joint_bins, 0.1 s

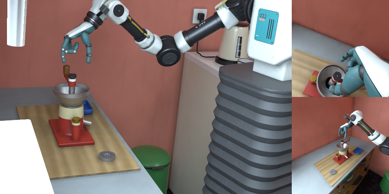R joints 36 33 94 34 -87 27, 577 -402 300, 10 28 -96, 95 -33 1, 48, tips 15 4 124, 16 89 125, 6 44 75, -10 40 66, -21 39 60. Torso joints 412. Base. Camera 1273 969 714, -56 -76 -33, -82 57 8

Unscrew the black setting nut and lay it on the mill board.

129 120 127 109 124 134 82 128 131 128 128 125 128 128 128 128 128 128 128 128 128 128 128 128 128 128
